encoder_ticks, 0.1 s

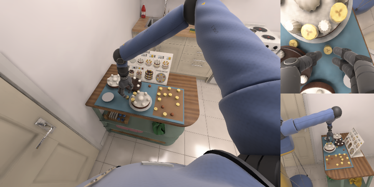R joints 101 11 -127 98 -54 6 50, 730 19 907, 0 -1 -100, -58 81 0, 27, tips 0 -25 176, 15 24 178, -15 24 178. Torso joints 826. Base. Head -8 51. Camera 134 -13 1635, 62 -9 -78, -14 -99 0
3195,2174,600,3159,1430,2117,2612,27,0,-25,176,15,24,178,-15,24,178,826,0,0,2048,1958,2629

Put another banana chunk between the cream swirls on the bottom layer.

3186,2172,596,3155,1436,2105,2601,26,0,-24,176,15,24,178,-15,24,178,826,0,0,2048,1958,2629
